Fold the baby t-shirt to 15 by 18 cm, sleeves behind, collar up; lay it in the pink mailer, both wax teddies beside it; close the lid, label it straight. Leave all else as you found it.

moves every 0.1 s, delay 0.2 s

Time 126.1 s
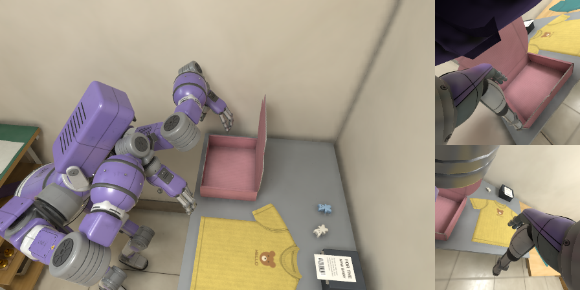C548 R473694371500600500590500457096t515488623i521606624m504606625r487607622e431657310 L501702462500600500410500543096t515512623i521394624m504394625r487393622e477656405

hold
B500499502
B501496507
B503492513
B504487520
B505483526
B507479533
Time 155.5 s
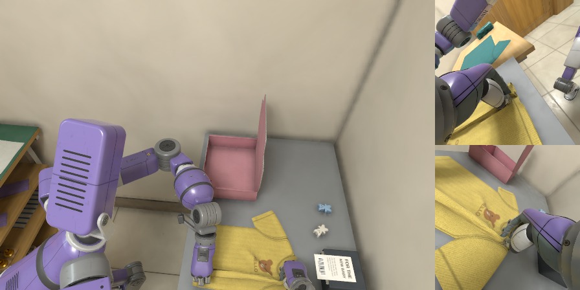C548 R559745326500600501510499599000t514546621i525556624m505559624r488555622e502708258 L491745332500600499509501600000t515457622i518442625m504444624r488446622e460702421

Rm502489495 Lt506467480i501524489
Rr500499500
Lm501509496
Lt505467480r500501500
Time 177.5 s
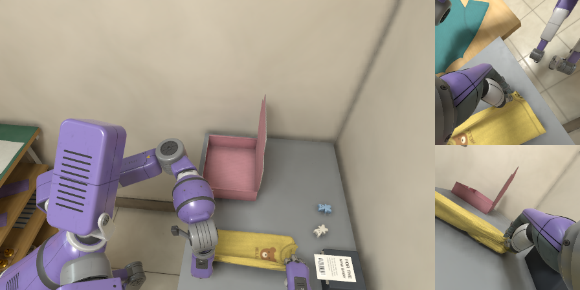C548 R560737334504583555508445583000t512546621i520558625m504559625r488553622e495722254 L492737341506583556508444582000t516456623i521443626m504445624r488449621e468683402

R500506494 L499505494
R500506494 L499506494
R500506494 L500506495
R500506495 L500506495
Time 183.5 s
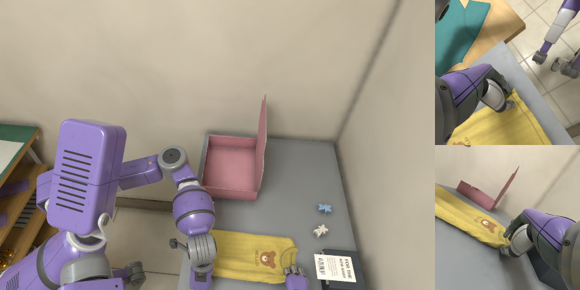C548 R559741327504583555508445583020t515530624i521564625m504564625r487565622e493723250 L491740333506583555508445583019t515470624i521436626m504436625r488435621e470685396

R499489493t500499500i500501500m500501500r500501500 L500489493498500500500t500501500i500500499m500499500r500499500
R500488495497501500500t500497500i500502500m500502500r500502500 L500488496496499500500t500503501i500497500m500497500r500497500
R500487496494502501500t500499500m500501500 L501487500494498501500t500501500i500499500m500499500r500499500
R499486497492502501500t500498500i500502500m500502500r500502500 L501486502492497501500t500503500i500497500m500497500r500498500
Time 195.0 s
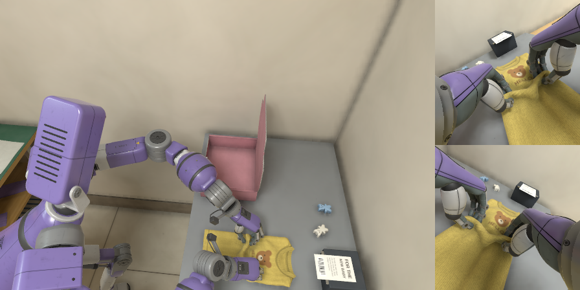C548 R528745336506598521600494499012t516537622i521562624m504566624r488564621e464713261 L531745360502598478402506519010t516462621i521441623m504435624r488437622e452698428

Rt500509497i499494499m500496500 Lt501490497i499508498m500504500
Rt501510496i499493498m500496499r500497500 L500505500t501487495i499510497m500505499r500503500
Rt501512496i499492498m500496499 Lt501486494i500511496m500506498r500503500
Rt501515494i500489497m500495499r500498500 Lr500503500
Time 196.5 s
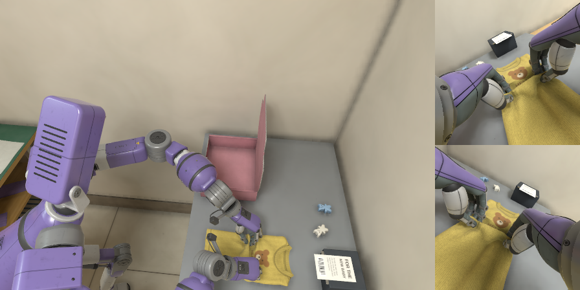C548 R528745336506598521600494499001t515544621i516561625m504559624r488555621e464713261 L531745360502598478402506519000t518457621i522442625m504442624r488446622e452698427

R500505500m501490496 Lr500502500
Rt503531482r499499500
Lt503468482i497525488m501511495
Ri495476490m500489496
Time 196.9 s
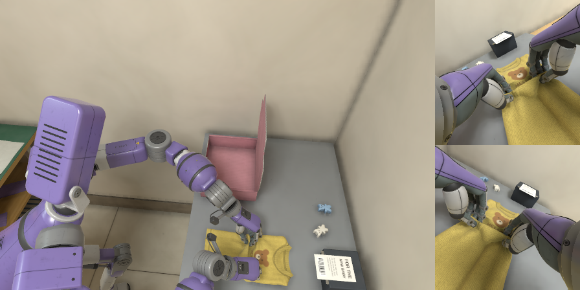C548 R528745336506598521600494499000t518544621i525560625m504558624r488554621e464713261 L531744359502598478402506519000t518458622i522442626m504443624r488447621e452698427

Lr500501500
Ri496475489
Rt504531482r500499501
Ri500474488 Li497526488
Rt504532481
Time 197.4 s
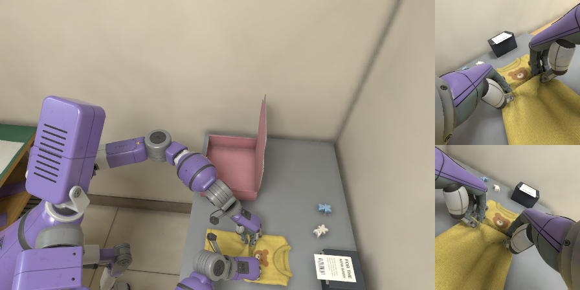C548 R528744336506598521600494499000t516544622i519560626m503557624r487553621e464713261 L531744360502598478402506519000t518457622i522442626m504443624r488448622e452698427

Rm502489495
Lt503467481m501512495
Lr500502500
R499503499 L499503500
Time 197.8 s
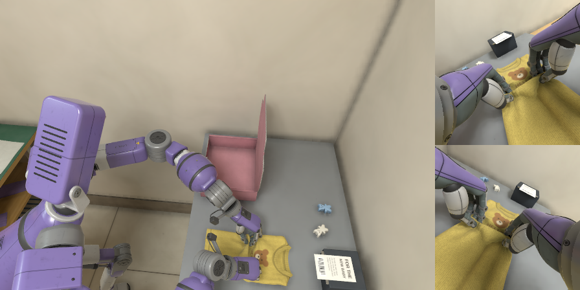C548 R528744336506598521600494499000t518544622i523560626m504557624r487552621e464713261 L531744360502598478402506519000t518458622i522442626m504443624r488448622e452698427

R499500499 L499500500
R500496500 L499496500
R500491500500500500500 L500491501500499500500i498527487
R500487499 L500488501
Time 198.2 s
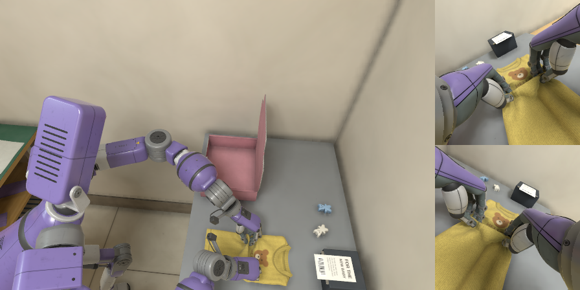C548 R528744336505598521600495499000t518544622i523560626m505557625r487553622e464712261 L531744360502598478402506519000t518458622i522442626m505443625r488449622e452698428

R500486499500500499500 L500486501i498527487
R500486500 L500486500
R500485500500500499500 L500485500500500499500
R500485500500500498500 L499485500500500498500
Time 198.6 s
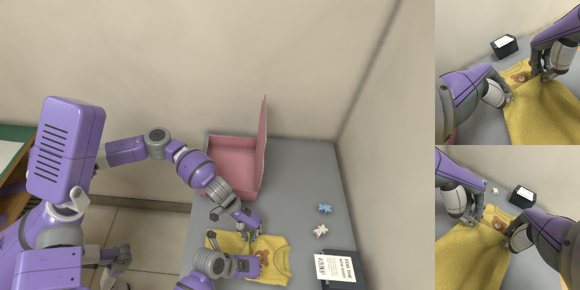C548 R528739336506598521600494499000t518544622i523560626m505557625r487553622e464711261 L531739360502598479402506518000t518457622i521442626m505444625r488450622e452695428

R499484500500500497500 L499484500499500497500
R499484500500500497500 L500484500499500497500
R500483500500500497500 L500484501499500498500
R500483500500500498500 L499483500500500498500e498488502
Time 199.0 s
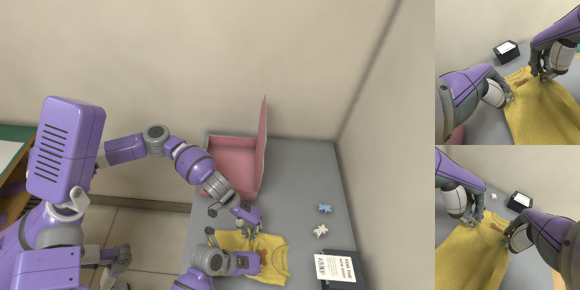C548 R528732336510597521600490499000t518544622i523560626m505557625r487553622e465709261 L531732360505597478402509518000t518457622i521442626m505444625r488450622e451693429

R499482501500500498500 L499482500500500497500
R499482500500500497500 L500482500499500497500
R500483500500500497500 L500482500499500497500
R500482500500500497500 L500481500500500497500
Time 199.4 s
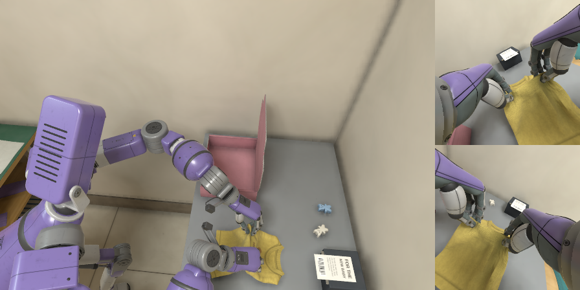C548 R528724336513597521599487499000t518544622i523560626m505557625r487553622e465707261 L530725360509597477402513518000t518457622i521442626m505444625r488450622e451688430

R499481500500500497500 L499481500500500498500
R499481500500500497500 L499481500499500498500
R500481500500500497500e502490501 L499481500499500497500
R500481500500500497500 L500482500500500497500
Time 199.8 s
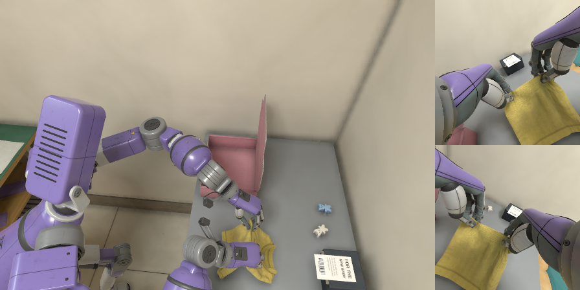C548 R528717336518596521598482499000t518544622i523560626m505557625r487553622e466704262 L530716360513596477403517518000t518457622i521442626m505444625r488450622e450686431

R499481500500500498500 L500481500500500497500
R499480500500500498500 L499480500499500497500e498489501
R499481500500500497500 L499481501499500497500e497489502
R499481501500500496500 L499481501499500497500e498491502
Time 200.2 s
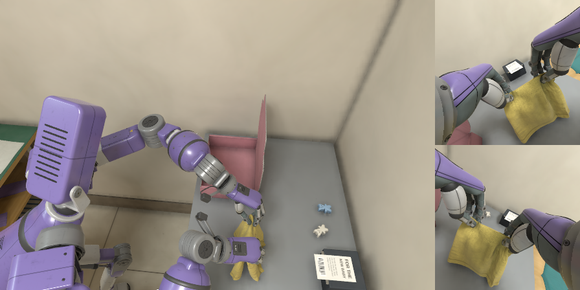C548 R528708336521596521598479499000t518544622i523560626m505557625r487553622e467701263 L531708360517595476404522517000t518457622i521442626m505443625r488450622e449682431

R499480502500500495500 L499480501499500496500e497493503
R499481502499500495500 L498482502500500496500e496493504
R498481503500500496500 L498481503500500495500m499513494e496491504
R498481504500500496500 L498481504499500495500
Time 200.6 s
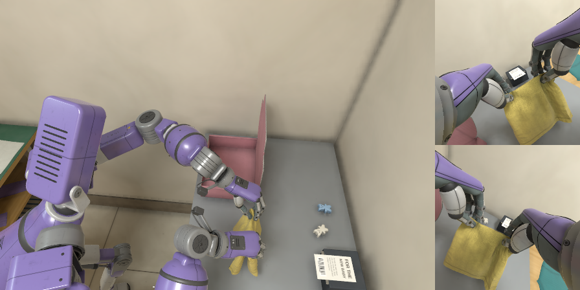C548 R527700336527594521596472499000t518544622i523560626m505558625r487553622e468698264 L530700360522594475405527517000t518457622i521442626m505443625r488450622e448679432

R498481504500500496500 L499481505499500496500t503467481
R498483504500500496500 L498482504499500497500m502512494r500501500
R498484504500500496500 L498484504499500497500t503466480i498528487
R499488503500500497500 L499489503499500497500
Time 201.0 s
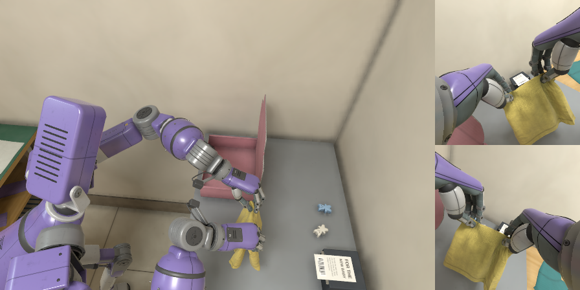C548 R527691338533592520594467499000t518545622i523560626m505558625r487553622e469695266 L530691362528592474407533517000t518457622i521442626m502445625r488450622e446675434

R500492502 L500492502
R500496501 L500496501m501513494
Lr500501500
hold
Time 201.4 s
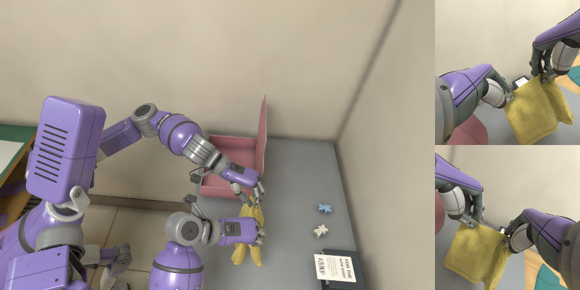C548 R527687339536591520593464499000t518545622i523560626m505558625r487553622e470693267 L529687363531591473408536517000t519457622i522442627m504444625r488451622e445674436

Li497528486
hold
hold
hold
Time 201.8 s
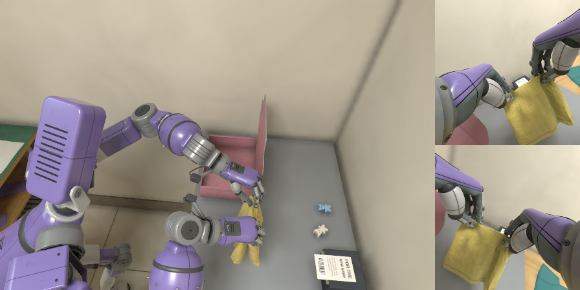C548 R526687339536591520593464499000t518545622i523560626m505558625r487553622e470693268 L529687363531591473408536517000t519457622i522442627m504445626r488451622e445674436

hold
hold
hold
hold
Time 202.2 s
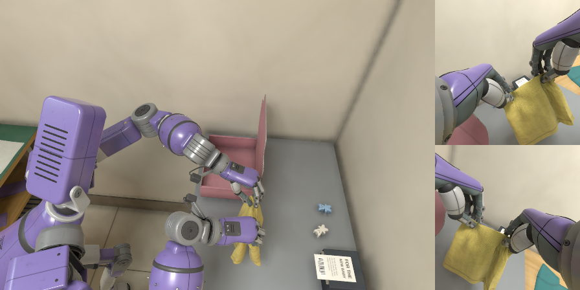C548 R526687339536591520593464499000t518545622i523560626m505558625r487553622e470693268 L529687363531591473408536517000t519457622i522442627m504445626r488451622e445674436

hold
hold
hold
hold
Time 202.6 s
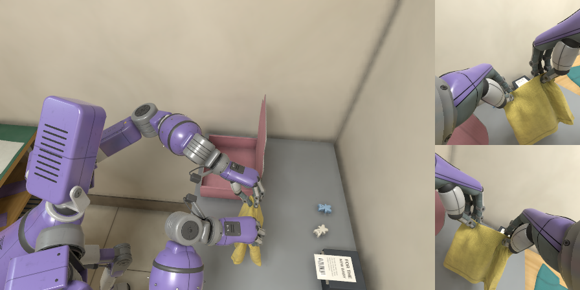C548 R526687339536591520593464499000t518545622i523560626m505558625r487553622e470693268 L529687363531591473408536517000t519457622i522442627m504445626r488451622e445674436

hold
hold
R498498504 L498497504
R495495510500500499500 L495495509
R492492516 L492492516500500499500
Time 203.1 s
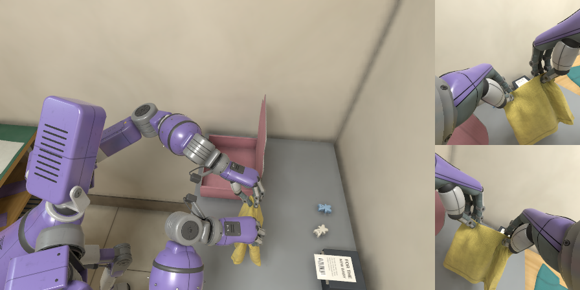C548 R526687339536591520593464499000t518545622i523560626m505558625r487553622e470693268 L529687363531591473408536517000t519457622i522442627m504445626r488451622e445674436

R491490520 L491490520
R492491522e508490516 L492491522
R493493523500499499500 L493493522
R495495523 L495495523e489498515
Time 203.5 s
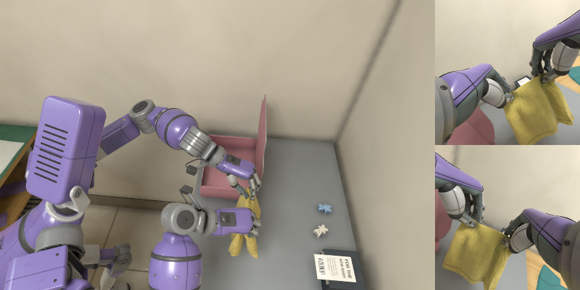C548 R524684345537591520593463499000t518545622i523560626m505558625r487553622e473691273 L526684369532591473409537516000t519457622i522442627m504445626r488451622e442674441

R497497523 L497497523
R499499524 L499498523
R500499524 L500499524
R500499524 L501500525500500500500
